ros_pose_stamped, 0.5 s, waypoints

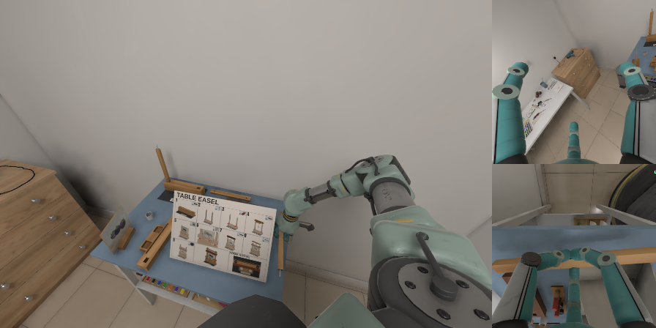R 398 -426 59, 5 5 -100, -20 98 4, 14, tips 0 -14 143, 8 -3 142, -20 12 146. L 215 592 665, 95 9 -30, 8 -100 -4, 142, tips 0 82 147, 71 -41 147, -71 -41 147. Base. Head -32 36. Camera 98 -46 800, 68 -42 -60, -53 -85 0
right_pose: {position: {x: 0.3976, y: -0.4263, z: 0.0587}, orientation: {x: -0.103, y: 0.994, z: 0.021, w: 0.025}}
right_gripper: {position: 0.0137}
right_thumb: {thumb_x: 0.0000, thumb_y: -0.0136, thumb_z: 0.1432}
right_index: {index_x: 0.0076, index_y: -0.0030, index_z: 0.1419}
right_middle: {middle_x: -0.0195, middle_y: 0.0118, middle_z: 0.1463}
left_pose: {position: {x: 0.2149, y: 0.5921, z: 0.6649}, orientation: {x: -0.807, y: -0.021, z: -0.589, w: 0.038}}
left_gripper: {position: 0.1421}
left_thumb: {thumb_x: 0.0000, thumb_y: 0.0820, thumb_z: 0.1466}
left_index: {index_x: 0.0711, index_y: -0.0410, index_z: 0.1465}
left_middle: {middle_x: -0.0711, middle_y: -0.0410, middle_z: 0.1465}
base: {forward: 0.0000, left: 0.0000, turn_left: 0.000}
head: {pan: -0.555, tilt: 0.636}

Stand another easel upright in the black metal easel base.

right_pose: {position: {x: 0.4152, y: -0.4309, z: 0.0695}, orientation: {x: -0.126, y: 0.991, z: 0.016, w: 0.038}}
right_gripper: {position: 0.0000}
right_thumb: {thumb_x: 0.0000, thumb_y: -0.0072, thumb_z: 0.1402}
right_index: {index_x: -0.0064, index_y: 0.0010, index_z: 0.1359}
right_middle: {middle_x: -0.0013, middle_y: -0.0030, middle_z: 0.1362}
left_pose: {position: {x: 0.2145, y: 0.5927, z: 0.6647}, orientation: {x: -0.806, y: -0.021, z: -0.590, w: 0.038}}
head: {pan: -0.553, tilt: 0.636}
